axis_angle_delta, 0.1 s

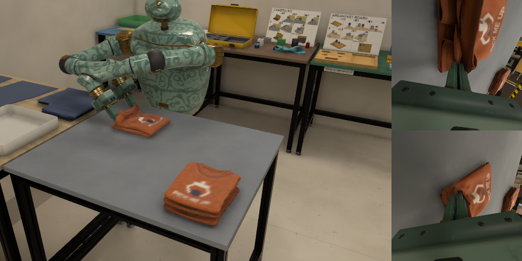R 409 -12 42, 15 64 -76, 1 76 64, 3. L 549 -7 41, 0 64 -77, 11 77 63, 2. Base. Camera 1638 845 686, -81 -36 -45, -42 91 3

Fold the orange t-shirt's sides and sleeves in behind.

right position: 0.0 0.1 -0.3; rotation: 0.32 0.95 0.05 0.3; gripper: 0.5
left position: 0.1 0.0 -0.2; rotation: 0.21 -0.45 0.87 1.3; gripper: 0.0
base: 0.0 0.0 0.0
